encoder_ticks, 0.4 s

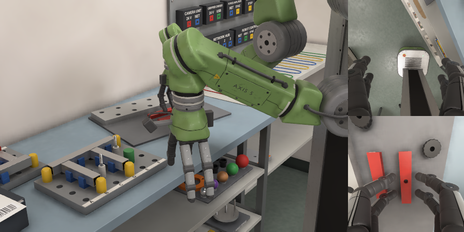R joints 65 -22 56 73 128 137 -50, 233 -529 43, 0 0 -100, -38 92 0, 34, tips 19 -25 147, 18 25 146, -18 25 147, -18 -25 146. L joints -17 -49 92 73 112 157 -142, 373 109 154, 0 0 -100, 0 -100 0, 126, tips 18 74 147, 18 -74 147, -18 -74 147, -18 74 147. Torso joints 776. Base. Camera 603 868 606, -24 -90 -38, -96 26 -2
2792,1802,2687,2878,3507,3610,1483,34,19,-25,147,18,25,146,-18,25,147,-18,-25,146,1857,1496,3093,2877,3319,3840,438,126,18,74,147,18,-74,147,-18,-74,147,-18,74,147,776,0,0,2048

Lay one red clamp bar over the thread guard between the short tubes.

2791,1817,2645,2880,3536,3568,1518,34,19,-25,147,18,25,146,-18,25,146,-18,-25,147,1857,1495,3093,2877,3319,3840,438,126,18,74,147,18,-74,147,-18,-74,147,-18,74,147,776,0,0,2048
